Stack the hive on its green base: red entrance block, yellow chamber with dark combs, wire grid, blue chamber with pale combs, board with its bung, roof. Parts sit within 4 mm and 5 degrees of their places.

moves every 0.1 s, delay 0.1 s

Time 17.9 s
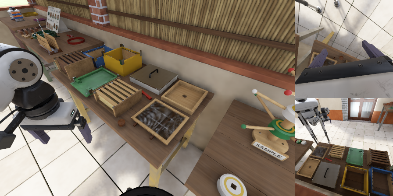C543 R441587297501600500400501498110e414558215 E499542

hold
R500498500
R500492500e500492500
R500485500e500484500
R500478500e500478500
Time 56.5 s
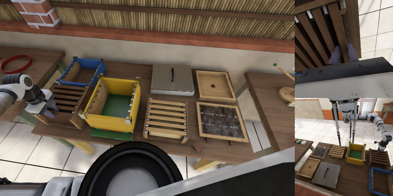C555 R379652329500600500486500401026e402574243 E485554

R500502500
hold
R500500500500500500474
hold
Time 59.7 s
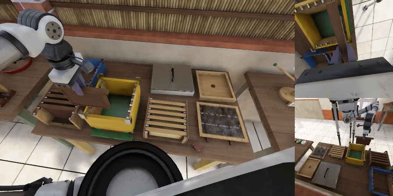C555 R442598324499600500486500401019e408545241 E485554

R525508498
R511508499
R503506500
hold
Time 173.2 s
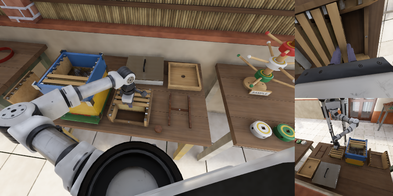C555 R474661350500600500486500401019e412585286 E485554

R500458500e498481498
R500448500
R499445500500500500500
R496443500
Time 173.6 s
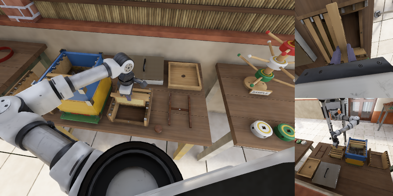C555 R474639350500600500486500401019e411572285 E485555

R493443501
R491443502
R489444502
R489445502
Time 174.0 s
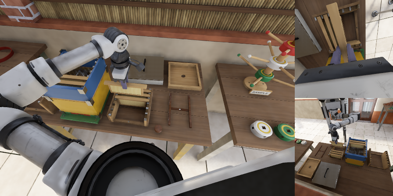C555 R470615351500600500486500401019e411561282 E485554

R487445503
R481448505
R472453506
R460466509
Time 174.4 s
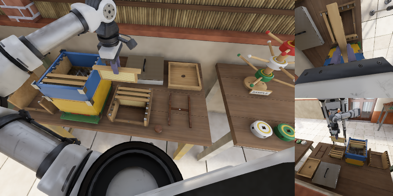C555 R462593353500600500486500401019e412551278 E485554

R451480511
R446491513e497490487
R444497513e498490489
R443499513500499501500
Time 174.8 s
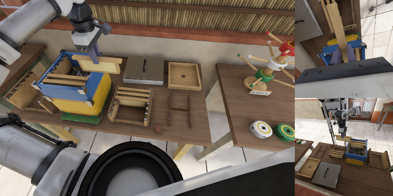C555 R441589358501600500486500401019e411549274 E485555

R444501512
R443500513
R445500513
R450502512
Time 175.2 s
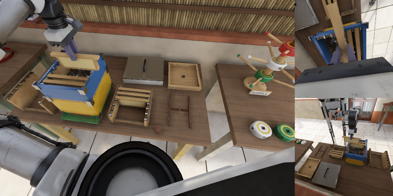C555 R417589363501600500487500401019e411551275 E485554

R458505510
R474508506
R489509503
R499506501
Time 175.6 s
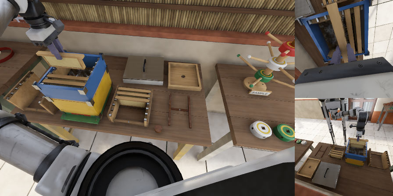C555 R405591365500600500487500401019e411553277 E485554

hold
hold
hold
R500500501
hold
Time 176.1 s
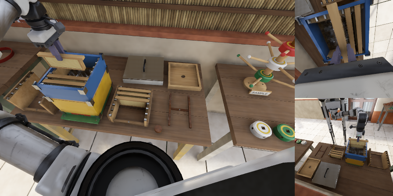C555 R405592366500600500487500401019e411553277 E485554

R500500500
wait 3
R500507500
R500516499501500501500
R499529499501500503500
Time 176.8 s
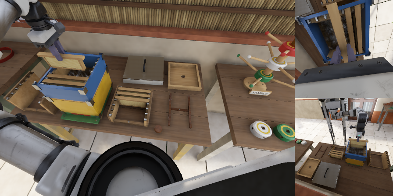C555 R405594366500600500487500401019e410554276 E485554

R499538499500500504500
R500537500500500503500
R500529500501500502500
R499518500
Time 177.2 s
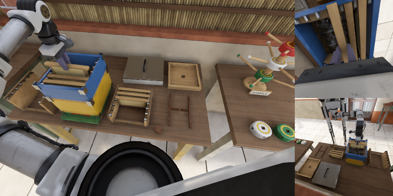C555 R405608365495600501487500401019e408560274 E485554

R500511500500500501500
R501508500
R502509500500500500500
R502507499500500498500
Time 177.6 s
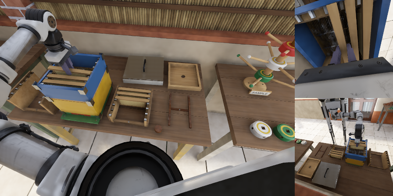C555 R405613365494600501487500401019e408562274 E485554

R501506500500500497500
R500506500499500496500
R499507500499500496500
R499505500
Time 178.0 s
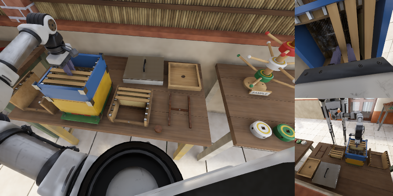C555 R406616365499600500487500401019e407565275 E485554

hold
hold
R500504500500500500510
R500504500500500500505
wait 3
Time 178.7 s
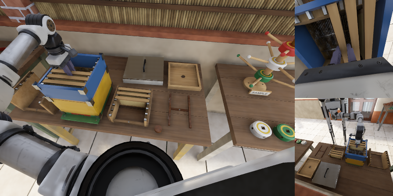C555 R405616365500600500487500401019e407565275 E485554

hold
R500495500
R500487500
R500475500
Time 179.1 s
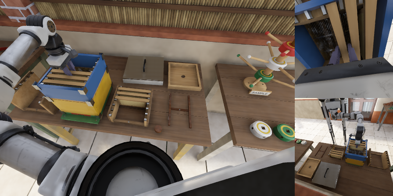C555 R405616365500600500487500401024e407564275 E485554

R501461500
R511459499
R528470497
R543486496
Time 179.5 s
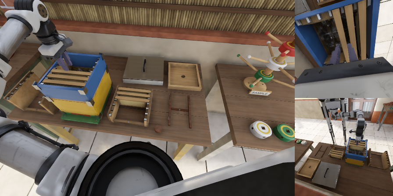C555 R409602365500600500487500401024e409557275 E485554

R552498495
R556506495
R557509494
R555515495
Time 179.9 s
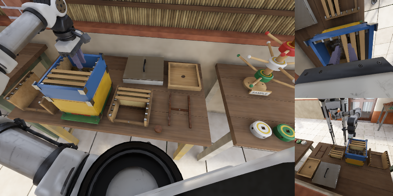C555 R430601363500600500487500401024e410555276 E485554

R552523495
R547533496
R541540497
R536544497
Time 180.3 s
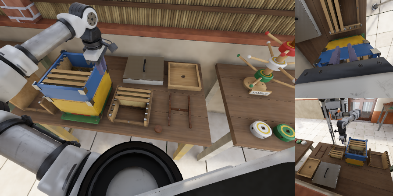C555 R451612361500600500487500401024e410560280 E485554

R534546497
R534547497
R534547497
R531546497
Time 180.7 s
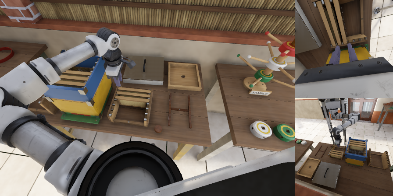C555 R466631359500600500487500401024e412568287 E485554

R526545498
R518537499
R509525499
R502513499
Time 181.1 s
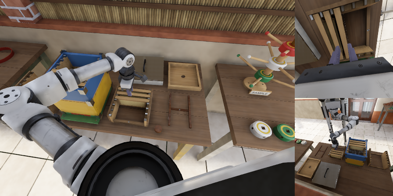C555 R475648358500600500487500401024e415576292 E485554

R500505500
hold
hold
hold
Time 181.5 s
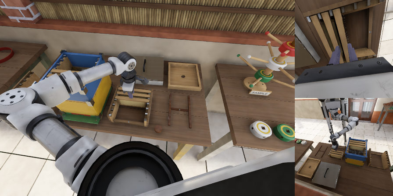C555 R475650358500600500487500401024e415576292 E485554

hold
hold
hold
R499500500
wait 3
R500506500500501500500
R500513500
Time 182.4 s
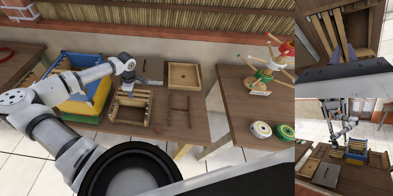C555 R475651358500600500486500401024e415577292 E485554

R500520500e500513500
R500523500e499516498
R500523499
R500519500
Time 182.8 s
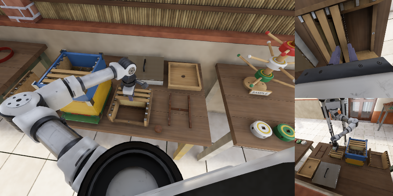C555 R475660358500600500486500401024e415582292 E485555

R500513500
R500506500
R500502500
hold
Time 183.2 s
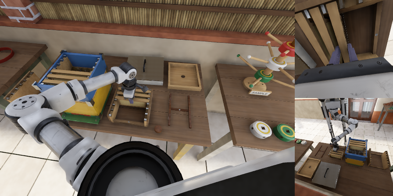C555 R475664358500600500486500401024e415584293 E485554

R500500501500500500476
hold
R500500500
hold
hold
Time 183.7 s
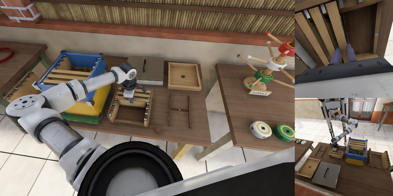C555 R475664358500600500486500401019e415584293 E485554

hold
R500493500
R500483500
R500469500
R500458499
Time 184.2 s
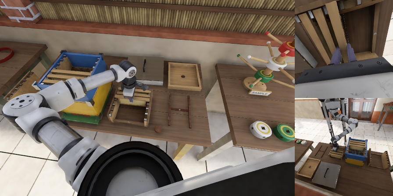C555 R475657358500600500486500401019e415580292 E485554

R500449499
R499444500500500500500
R496443501
R493443501
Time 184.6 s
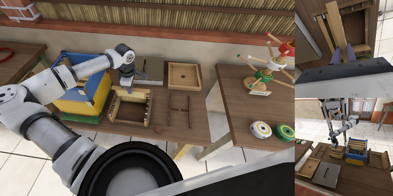C555 R474635358500600500486500401019e414569290 E485554

R491443502e500477494
R489444502e501477494
R488444502
R487445502
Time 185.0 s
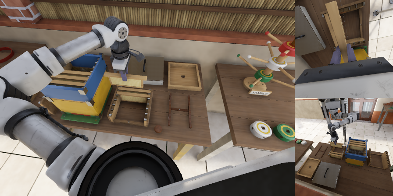C555 R470611359500600500486500401019e414558287 E485554

R481448504
R473453507
R461466509
R451480511
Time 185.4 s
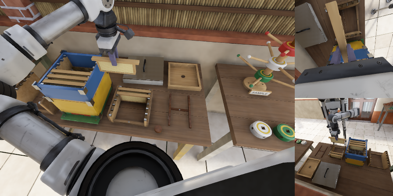C555 R459591362500600500486500401019e415550284 E485554

R445491512
R444497513
R444499513
R444499513
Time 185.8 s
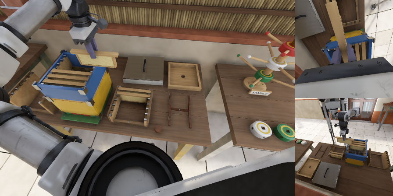C555 R436589367501600500486500401019e413551281 E485554

R443499512500499501500
R444500512
R450503512
R459506510
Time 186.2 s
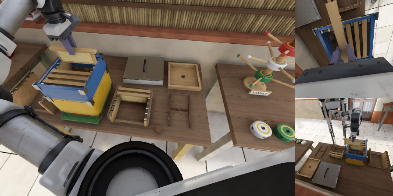C555 R413589372500600500487500401019e414552284 E485554

R474508506
R489509503
hold
R501502501
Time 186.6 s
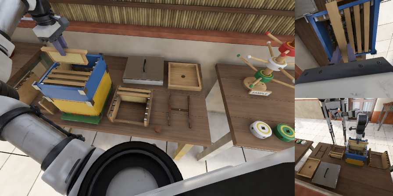C555 R406592373500600500487500401019e414554285 E485554

hold
hold
R500500500
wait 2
R500507500
R500516500500500501500
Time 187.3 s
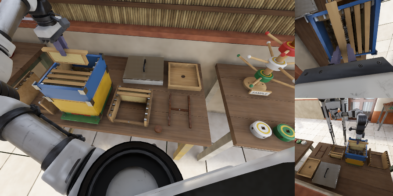C555 R406592374500600500487500401019e414555285 E485554

R499530500501500503500
R499538501501500503500
R499537500501500503500
R499529500500500502500
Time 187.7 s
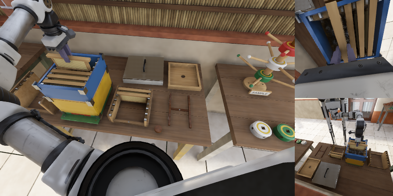C555 R406605374496600501487500401019e411561283 E485554

R499518500
R500512500
R501509500
R502508500
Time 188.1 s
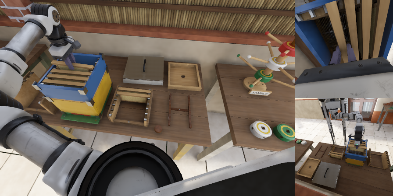C555 R406613374495600501487500401019e411564283 E485554

R502506500500500499500
R501505500500500497500
R500507500500500496500
R500508500500500497500
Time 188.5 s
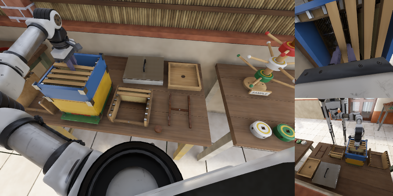C555 R406616374498600501487500401019e410566283 E485554

R500505500500500498500
hold
hold
R500502500499500499510
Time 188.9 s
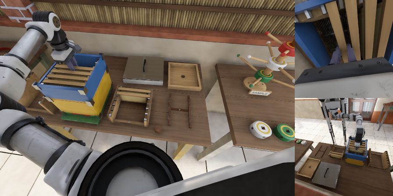C555 R406617374500600501487501401019e410566283 E485554

R500502500499500499505
hold
hold
hold
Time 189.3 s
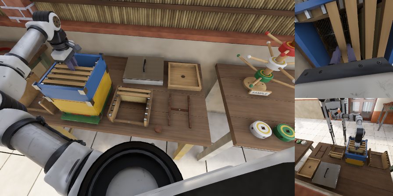C555 R406617374500600500487500401029e411566283 E485554

R500500500
hold
hold
R500495500
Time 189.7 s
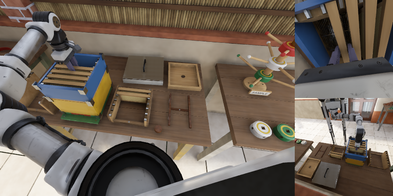C555 R406617374500600500487500401024e411567283 E485554

R500488500
R500475500
R501461500
R511459499
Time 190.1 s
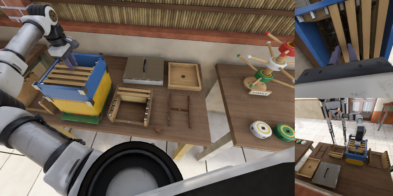C555 R406608374500600500487500401024e412562284 E485554

R527470497
R542486495
R551498495
R556505495500500500500
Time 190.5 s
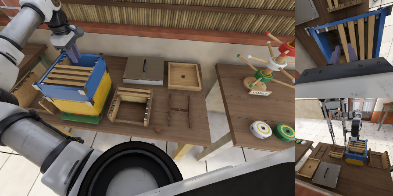C555 R422600372500600500487500401024e412557283 E485554

R557508495
R555514494
R552523495
R547533496
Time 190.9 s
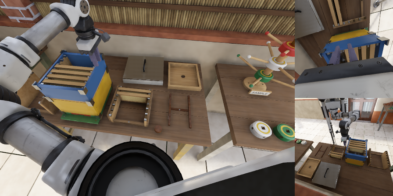C555 R445606370500600500487500401024e413558285 E485554

R542540496
R537544496
R534546497
R534547498e505525514
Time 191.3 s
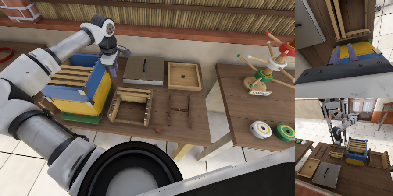C555 R461623368500600500487500401024e414566290 E485554

R533547497e506526514
R531546497e507526514
R526545498
R518538499
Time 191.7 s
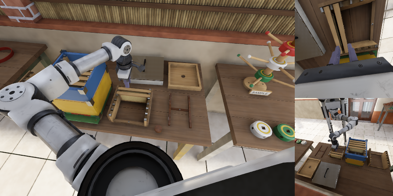C555 R474643367500600500487500401024e417577296 E485554

R509526499
R503513499
R500505500
hold
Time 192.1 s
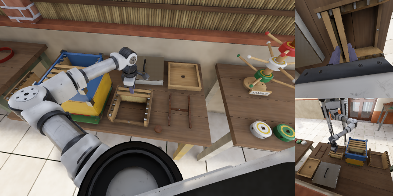C555 R476650367500600500487500401024e418580298 E485554

hold
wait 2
R500506500
R501512500
R501519500500501500500
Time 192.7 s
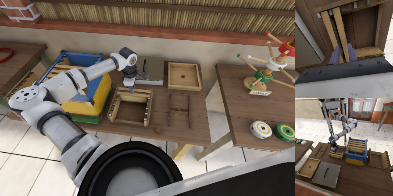C555 R476652367500600500487500401024e418582298 E485554

R501522500
R500523500
R500520500
R500513500
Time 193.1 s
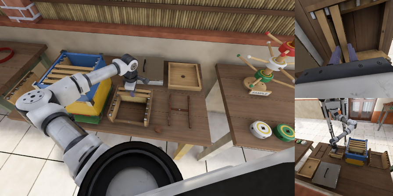C555 R476661367500600500486500401024e419586298 E485554

R500506500
hold
R500500500
R500500500500500500476
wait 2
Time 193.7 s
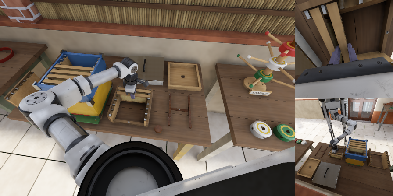C555 R476663367500600500486500401024e419587298 E485554

hold
hold
hold
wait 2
R500492500
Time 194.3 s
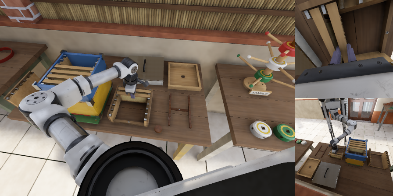C555 R476663367500600500486500401019e419587298 E485554

R500483500
R500469500
R500458499
R500449499
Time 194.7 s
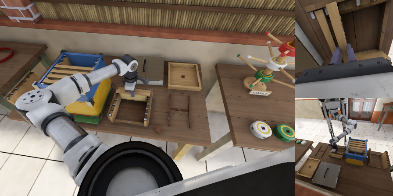C555 R476654367500600500486500401019e418580298 E485554

R499444500
R496443501e498475496
R493443501
R490444502
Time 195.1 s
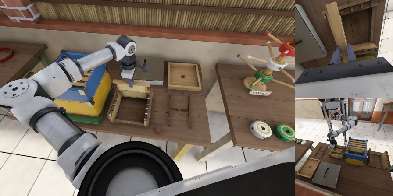C555 R475631367500600500486500401019e417569296 E485554

R489443502
R489444502
R488444503
R481448505
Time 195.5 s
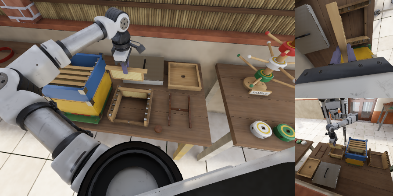C555 R471607368500600500486500401019e418557294 E485554

R472453506
R460466508
R451479511
R445491513
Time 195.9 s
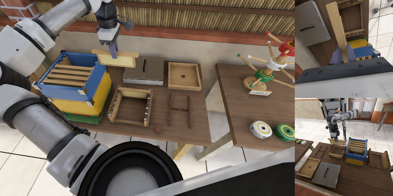C555 R457590371501600500486500401019e418551291 E485554

R444497513500499501500
R444500512
R444500513
R443500513
